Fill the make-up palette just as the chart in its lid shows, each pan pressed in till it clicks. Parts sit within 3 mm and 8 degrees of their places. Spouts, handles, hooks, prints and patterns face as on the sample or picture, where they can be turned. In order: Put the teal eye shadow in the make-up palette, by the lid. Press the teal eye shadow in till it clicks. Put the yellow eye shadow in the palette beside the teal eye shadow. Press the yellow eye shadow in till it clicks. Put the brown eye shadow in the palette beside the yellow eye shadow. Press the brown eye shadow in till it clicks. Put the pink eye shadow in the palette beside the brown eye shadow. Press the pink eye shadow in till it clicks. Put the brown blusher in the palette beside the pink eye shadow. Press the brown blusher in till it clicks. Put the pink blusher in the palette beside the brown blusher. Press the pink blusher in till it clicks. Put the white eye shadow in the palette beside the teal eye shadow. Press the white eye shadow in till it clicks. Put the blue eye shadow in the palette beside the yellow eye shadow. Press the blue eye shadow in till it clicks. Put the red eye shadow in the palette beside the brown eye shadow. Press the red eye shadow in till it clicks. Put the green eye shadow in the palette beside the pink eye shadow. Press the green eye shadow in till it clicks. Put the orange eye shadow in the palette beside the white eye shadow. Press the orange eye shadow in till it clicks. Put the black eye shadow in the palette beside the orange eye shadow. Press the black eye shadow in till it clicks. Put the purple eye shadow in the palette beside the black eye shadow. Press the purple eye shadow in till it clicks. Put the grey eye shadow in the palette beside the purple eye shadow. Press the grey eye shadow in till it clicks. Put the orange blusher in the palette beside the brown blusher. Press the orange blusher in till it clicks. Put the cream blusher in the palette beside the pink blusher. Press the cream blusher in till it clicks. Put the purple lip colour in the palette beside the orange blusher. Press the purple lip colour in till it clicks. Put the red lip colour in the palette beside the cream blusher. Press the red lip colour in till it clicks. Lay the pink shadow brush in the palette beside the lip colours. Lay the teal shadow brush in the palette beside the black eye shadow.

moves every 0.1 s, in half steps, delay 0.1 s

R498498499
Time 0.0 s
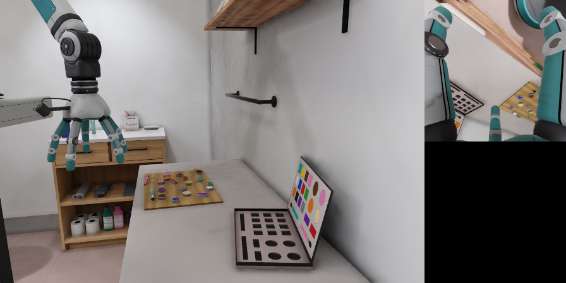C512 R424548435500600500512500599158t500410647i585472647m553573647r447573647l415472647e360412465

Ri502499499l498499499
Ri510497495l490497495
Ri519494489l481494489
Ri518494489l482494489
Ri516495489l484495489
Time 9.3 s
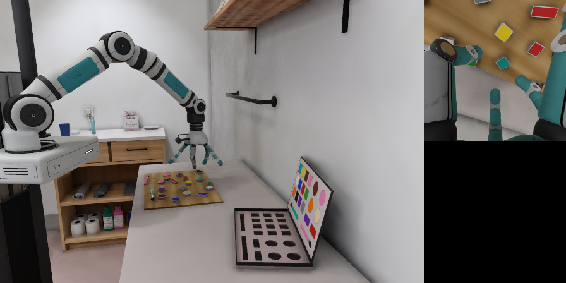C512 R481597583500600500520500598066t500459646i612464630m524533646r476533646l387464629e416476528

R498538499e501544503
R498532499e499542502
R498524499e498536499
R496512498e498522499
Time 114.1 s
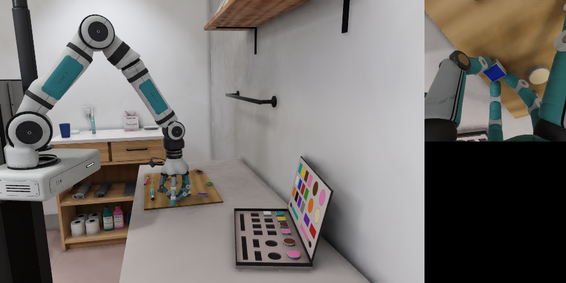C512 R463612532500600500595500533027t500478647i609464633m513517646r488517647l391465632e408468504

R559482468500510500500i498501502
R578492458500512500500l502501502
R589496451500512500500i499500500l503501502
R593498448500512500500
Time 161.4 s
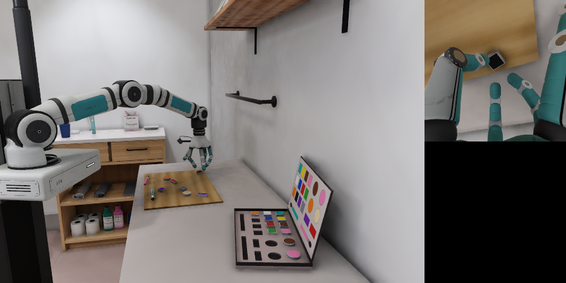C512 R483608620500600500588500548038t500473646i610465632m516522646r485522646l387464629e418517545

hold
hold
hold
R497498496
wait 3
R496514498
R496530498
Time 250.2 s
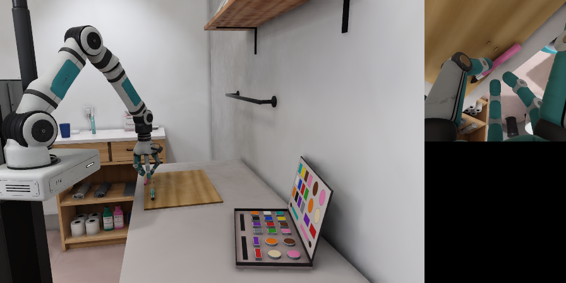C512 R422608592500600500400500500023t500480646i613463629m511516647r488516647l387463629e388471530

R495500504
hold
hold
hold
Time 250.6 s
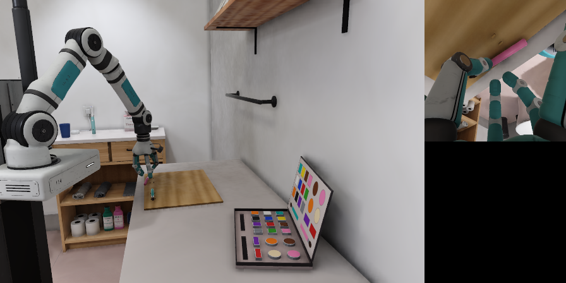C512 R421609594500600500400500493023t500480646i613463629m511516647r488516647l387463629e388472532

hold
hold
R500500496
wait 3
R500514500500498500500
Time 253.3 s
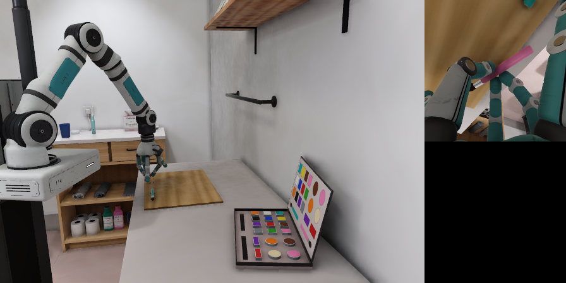C512 R429608583500600500403500525011t500487646i605466636m508511647r492512646l394465635e391469525

R544498433500538500500
R546498434500538500500
R545498436498538499500
R543498435498540499500
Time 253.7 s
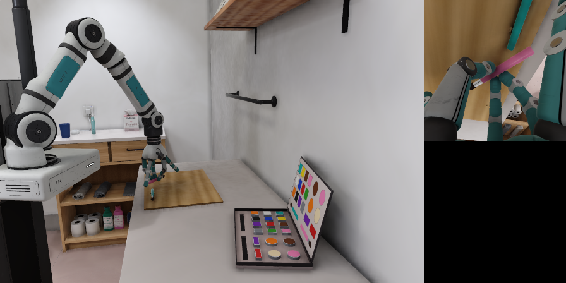C512 R438608569500600501414499552011t500487646i604466637m508511647r492511647l393465634e395467519

R543498435500540500500
R543498435500538500500
R543500435498538499500
R543498435498538499500
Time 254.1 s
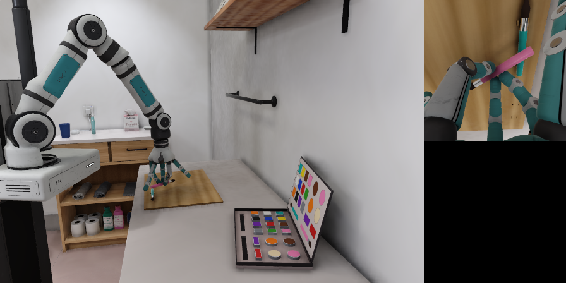C512 R448608554500600501433499574011t500487646i604466637m508511647r492511647l393465634e399466512

R543498435500538500500
R543498435500540500500
R543498435498540499500
R545498436498538499500
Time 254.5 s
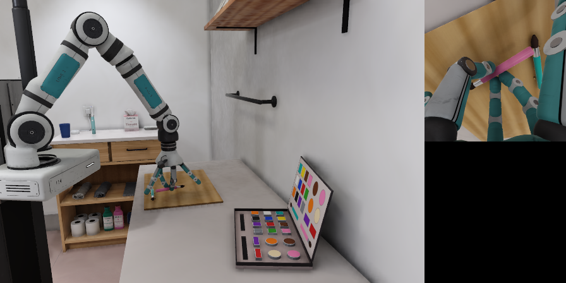C512 R457608540499600501458499591011t500487646i604466637m508511647r492511647l393465634e403465506

R543498435498538499500
R543498435500538500500r500497499
R543498435501538498500
R543498435499540497500
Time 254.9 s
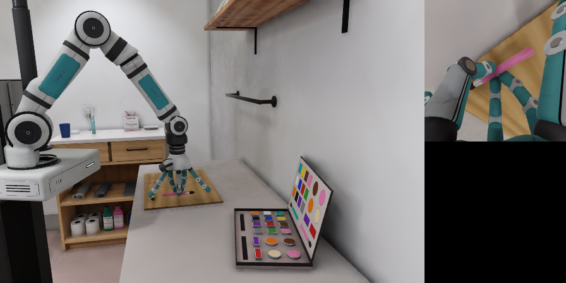C512 R467608526500600500486500599011t500487646i604466637m508511647r492511647l393465634e408466500

R541498434498540499500
R543498435500538500500
R545498436500538500500
R543498435500538500500
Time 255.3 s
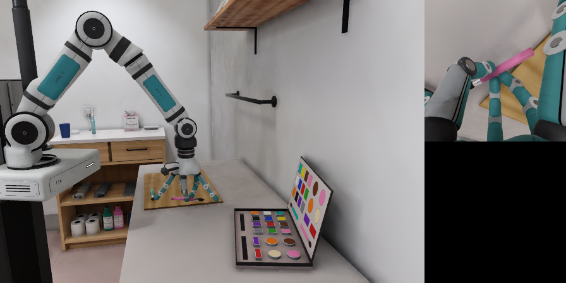C512 R477608512500600501516499599011t500487646i604466637m508511647r492511646l393465634e412468494

R541498434498538499500
R543498435498540499500
R542498436500540500500
R543498435500538500500
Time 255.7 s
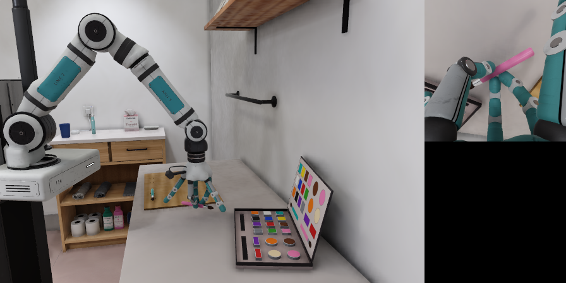C512 R486608498500600500544500590011t500487646i604466637m508511647r492511646l393465634e417471488

R543498435498538499500
R543498435498538499500
R543498435501538498500
R543498435501540498500m501498500r501498499
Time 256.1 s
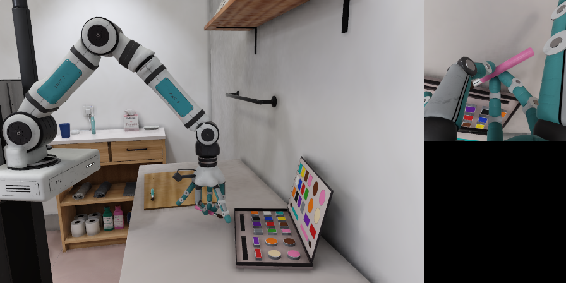C512 R496608484500600500568500573011t500487646i604466637m508511647r492511646l393465634e422475482

R543498435500540500500
R542498436498538499500
R543498435498538499500
R541498434500538500500
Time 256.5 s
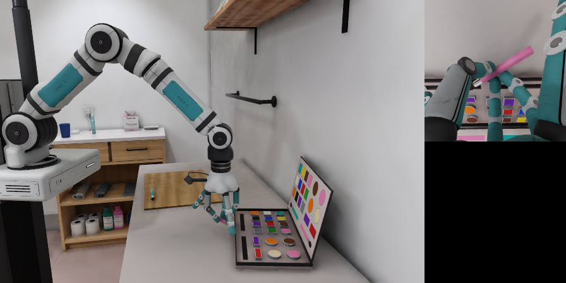C512 R505608469500600500587500550011t500487646i604466637m508511647r492511646l393465634e427480475

R542502436500538500500
R540504440500540500500
R534508446498540499500
R530514455499538497500
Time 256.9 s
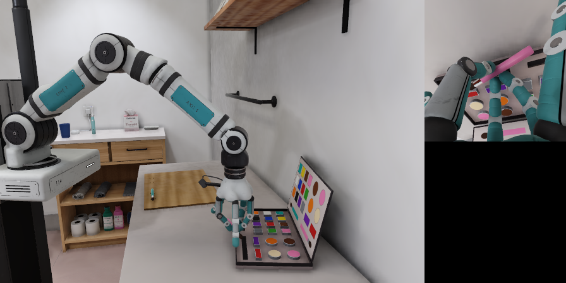C512 R514608457499600500596500526011t500487646i604466637m508511647r492511646l393465634e432487469

R521516466501532498500
R514516475500526500500
R508512486498516499500
R503508495
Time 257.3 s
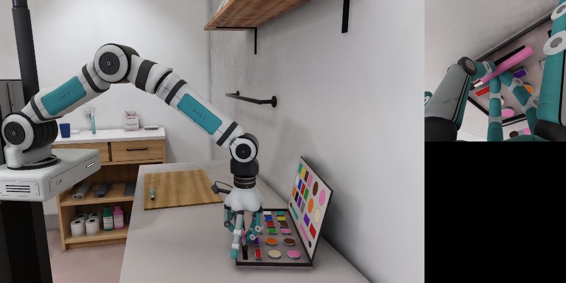C512 R520612448500600500600500498011t500487646i604466637m508511647r492511646l393465634e436494465

R499502497501502498500m499498499
hold
hold
hold
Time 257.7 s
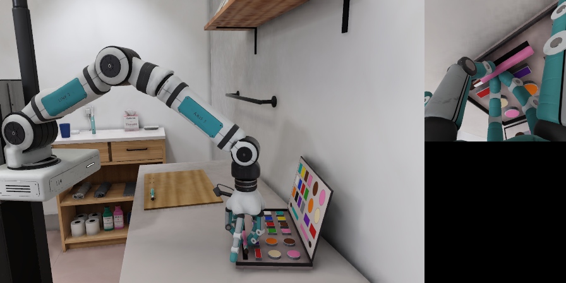C512 R520613447500600500600500494011t500487646i604466637m508511647r492511646l393465634e436495464

hold
hold
R497498501
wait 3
R496502498500502500500
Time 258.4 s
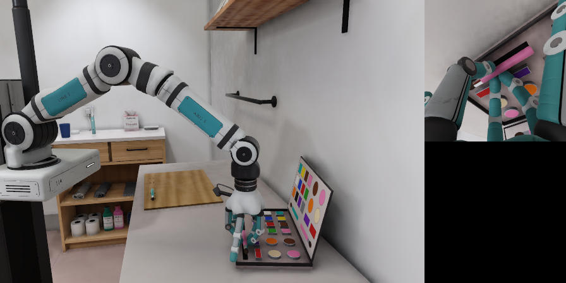C512 R520613447500600500600500494011t500487646i604466637m508511647r492511646l393465634e436495465

R496506498500504500500
R496508498500504500500
R498506499
R498504499
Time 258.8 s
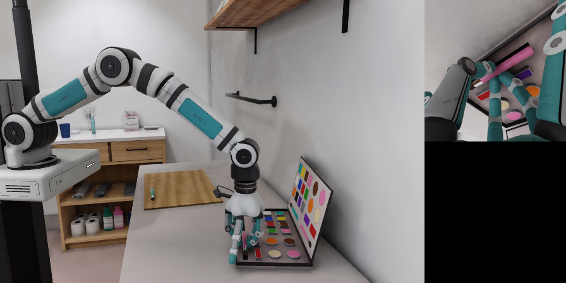C512 R520615447500600500600500492011t500487646i604466637m508511647r492511646l393465634e437495464

R497502501
hold
hold
hold
R497500496t500501499i502499499m500499499r500499499
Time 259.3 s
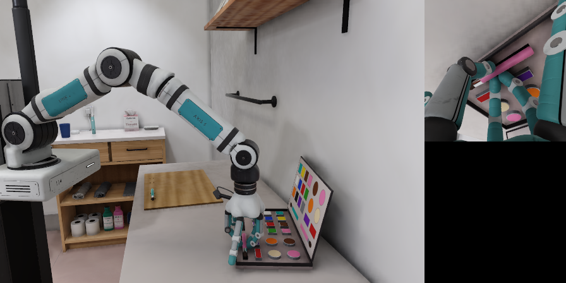C512 R520616447500600500600500492011t500487646i604466637m508511647r492511646l393465634e437496464

Rt500501500i501500500m500500501r501500500
Rt500499500m500501500r500501500
Rm501501500r499501500
Rt500499500m501502500
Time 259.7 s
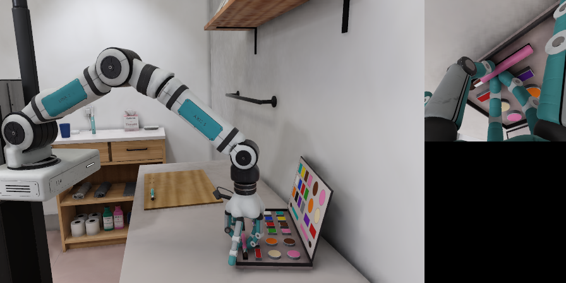C512 R520616447500600500600500492012t500485647i604466637m508511647r492511647l393465634e437496464

Rt500498500m501502500r498501500
R498500499t500495500m503505500r497503500
Rt500494500m504505500
Rm504505501
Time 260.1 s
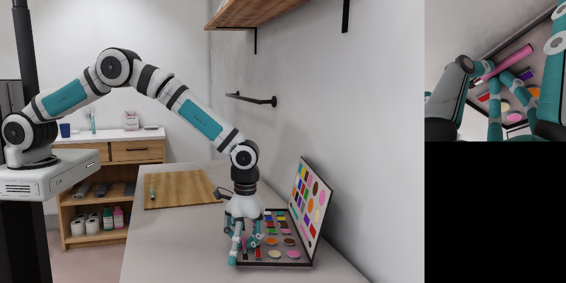C512 R520616447500600500600500492014t500485646i603467638m509512646r491512646l393465634e437496464

Rt500495501m503504501
Rt500494502
hold
Rt500495502i509497492m501503501l495499495
Rt500498501m499500500r501499499l495499496
R496498500t500499501i506498495l498500498
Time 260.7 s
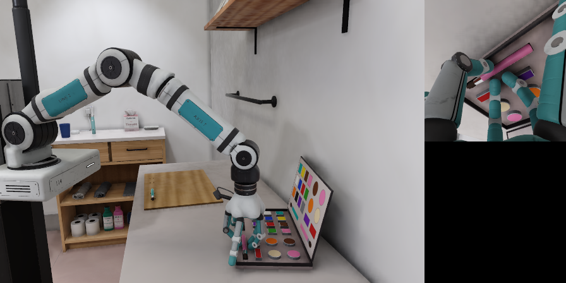C512 R520616447500600500600500492020t500483644i606466635m511515646r489515646l392465633e437496464

R496490500i502499498l500500499
R497478501t500496503i504499496m501501501r499502501l497499497
R497466501500494500500
R495462504500488500500t500498501
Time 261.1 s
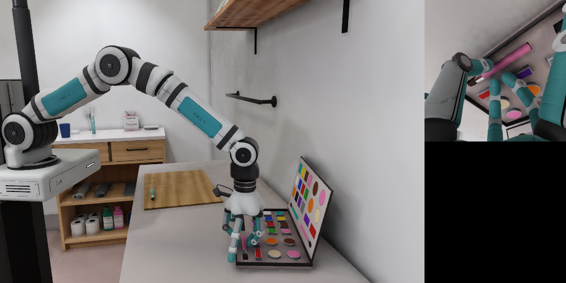C512 R520613447500600500600500493021t500481646i610464632m511515646r489515646l389464631e436495464

R487470511500476500500i502499498m501501500
R479480521500466500500
R472490530500462500500
R466496536500462500500
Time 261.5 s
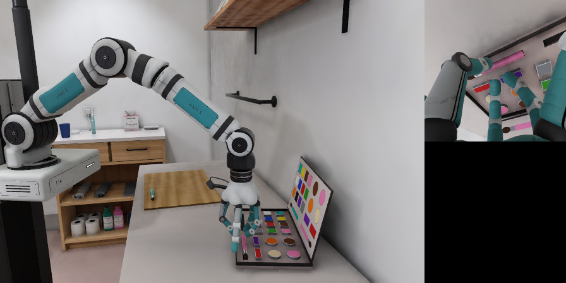C512 R517608450500600500599500513023t500480647i613463629m512516646r489516646l387463629e433489466

R463498541500462500500
R462498543500460500500
R462498540500460500500
R462498540500462500500
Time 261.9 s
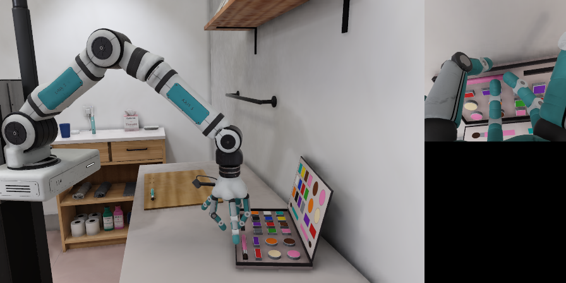C512 R509608460500600500591500541023t500480647i613463629m512516646r489516646l387463629e429483470

R462498540500462500500
R463498541500462500500
R462498540502462501500
R462498540502460501500
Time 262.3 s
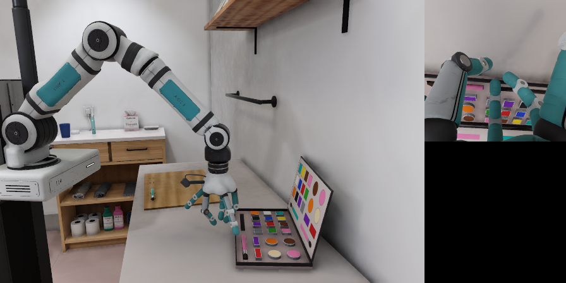C512 R502608469500600500575500566024t500480647i613463629m512516646r489516646l387463629e425478475

R462498540500460500500
R462498540500462500500
R462498540500462500500
R463498541500462500500
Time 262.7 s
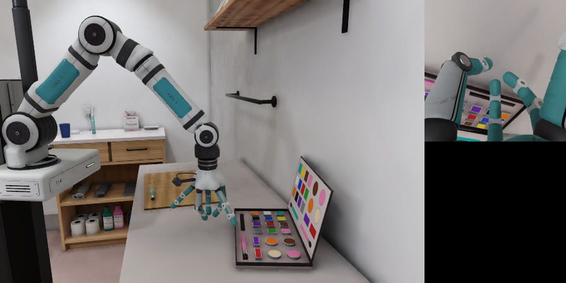C512 R494608478500600500553500585024t500480647i613463629m512516646r489516646l387463629e421474479

R462498540500462500500
R462498540502460501500
R463498539502460501500
R463498539500462500500
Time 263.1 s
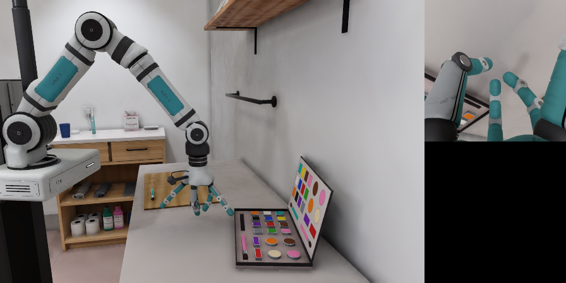C512 R487608487500600500529500596024t500480647i613463629m512516646r489516646l387463629e417470483

R462498540500462500500
R462498540500462500500
R463498541500460500500
R463498541500460500500
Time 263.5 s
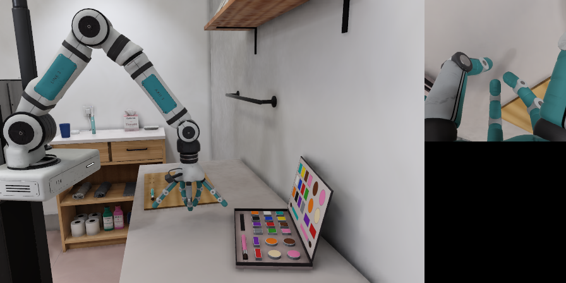C512 R478607497501600500496500600024t500480647i613463629m512516646r489516646l387463629e413467487

R462498540502462501500
R462498540502462501500
R462498540500462500500
R463498539500462500500
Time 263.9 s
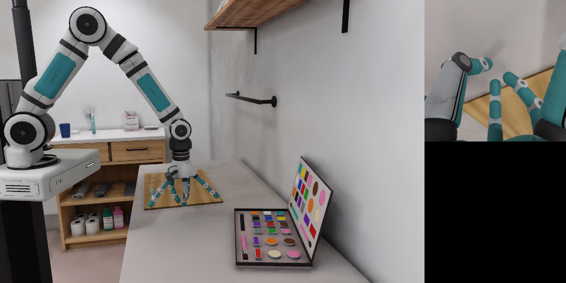C512 R472608505500600500470500596024t500480647i613463629m512516646r489516647l387463629e409465491

R463498539500460500500
R462498540502460501500
R462498540502462501500
R462498540500462500500
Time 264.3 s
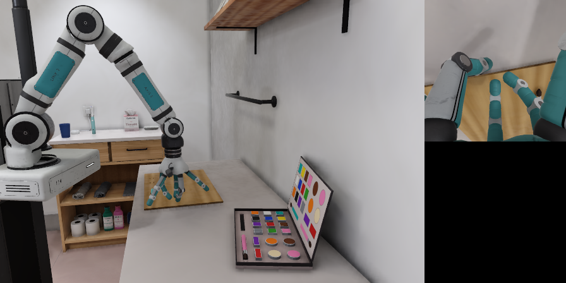C512 R463607516500600500440500580024t500480647i613463629m512516646r489516647l387463629e405464495

R463498541500460500500
R462498540502460501500
R463498539502462501500
R463498539500462500500
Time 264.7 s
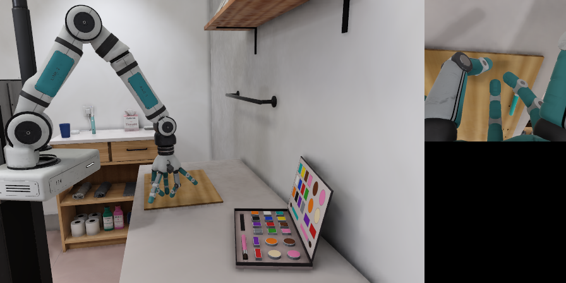C512 R456607524500600500422500562024t500480647i613463629m512516646r489516647l387463629e401462499

R462498540501462498500
R463498541503462499500
R462498540502462501500
R462498540500460500500
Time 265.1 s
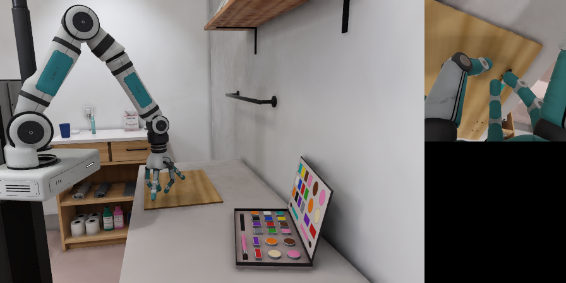C512 R448607534501600500406500534024t500480647i613463629m512516646r489516647l387463629e398461502

R463498539500460500500
R465500538500462500500
R470500534500462500500
R474502527502462501500
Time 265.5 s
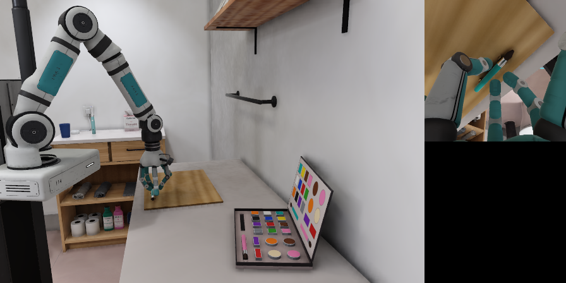C512 R440608543501600500400501504024t500480647i613463629m512516646r489516647l387463629e394461506

R480502519502466501500
R485504515500474500500
R491502509500484500500
R496502503
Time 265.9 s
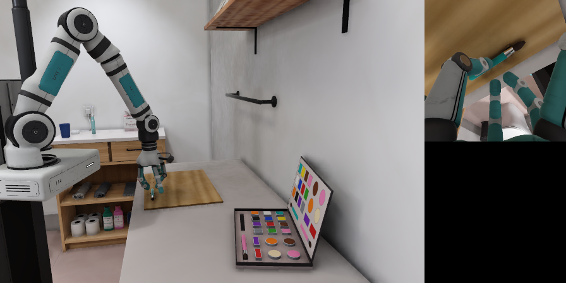C512 R436609548500600500402500481024t500480647i613463629m512516646r489516647l387463629e393462509

R498500499
hold
hold
R499516497
R499530497
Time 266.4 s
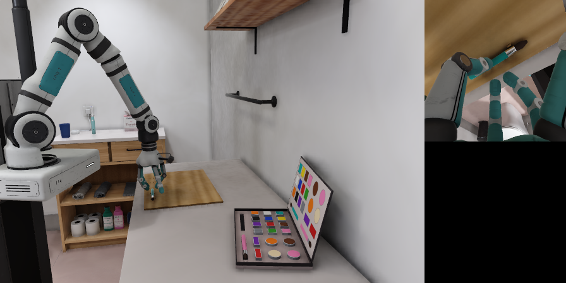C512 R436609548500600500402500480024t500480647i613463629m512516646r489516647l387463629e393462509

R501532498
R499524497t500502500m499499500r501499500
R499514497t500505500m497496500r503496500
R499506497
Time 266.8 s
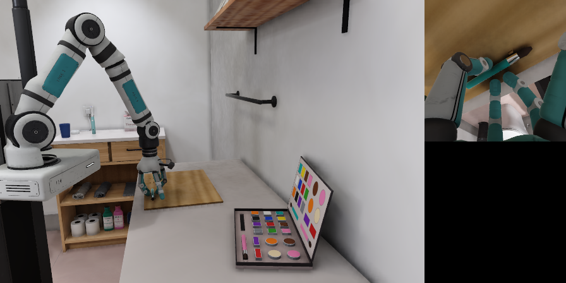C512 R436615548500600500402500480023t500480647i613463629m512516646r489516647l387463629e397465513

R498502499t500505500m497496500r503496500
Rt500505500m497496500r503496500
Rt500505500m497496500r503496500
Rt500501499m500499499r500499499
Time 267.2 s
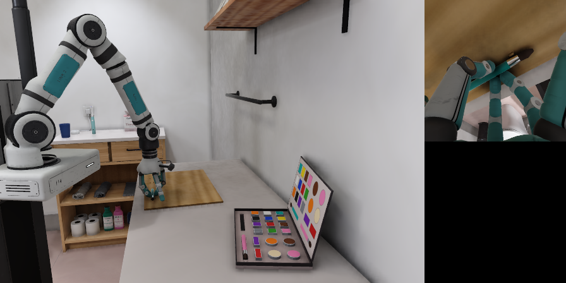C512 R436616548500600500402500480012t500486647i613463629m509512647r492512647l387463629e398465513

R499498497t500502498i497501503m499499498r501498498l503501503
R499490497i495502505m499499498l505502505
R499478497t500504498i494502505m498498499r502497499l506502505
R500466496500506500500l503501503
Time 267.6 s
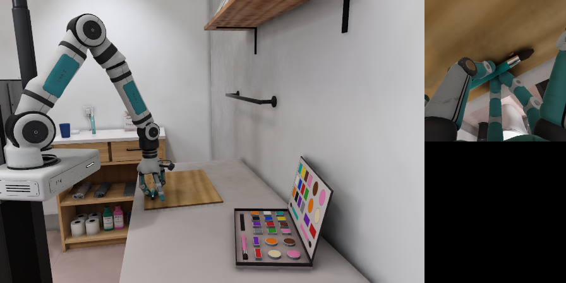C512 R437616548500600500402500480011t500487647i611464631m508511646r492511646l389464631e398465513

R503460495500514500500
R512466491500524500500i497501502m499497499l502500502
R520480484500534500500i497501502l501500500
R528490479500538500500
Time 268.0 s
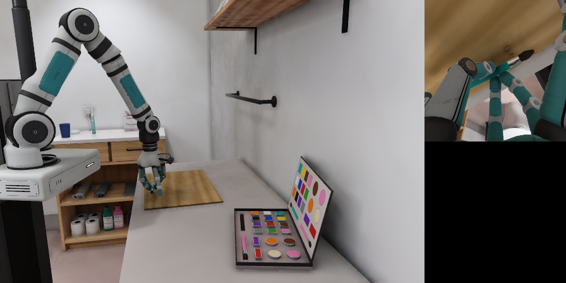C512 R437609547500600500401500487010t500487646i607465634m508511646r492511647l392465633e394462509

R531496476500538500500
R535498474500538500500m499498499l503501502
R535500474500538500500
R535498474500540500500
